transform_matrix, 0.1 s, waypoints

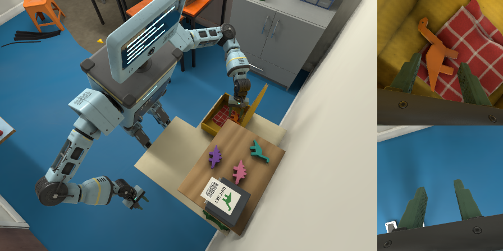R 306 -416 682, 43 0 -90, -1 -100 -1, 40. L 445 305 799, 16 -33 -93, -90 -44 1, 54. Base. Camera 639 -373 1936, -30 35 -89, 80 59 -3
right matrix: 0.905 -0.005 0.426 0.306 -0.008 -1.000 0.005 -0.416 0.426 -0.008 -0.905 0.682; gripper: 0.040
left matrix: 0.412 -0.898 0.156 0.445 -0.833 -0.441 -0.335 0.305 0.370 0.008 -0.929 0.799; gripper: 0.054
base: 0.000 0.000 0.000

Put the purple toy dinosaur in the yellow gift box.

right matrix: 0.905 -0.005 0.426 0.306 -0.008 -1.000 0.005 -0.417 0.426 -0.008 -0.905 0.682
left matrix: 0.412 -0.897 0.158 0.441 -0.832 -0.441 -0.335 0.305 0.371 0.006 -0.929 0.831
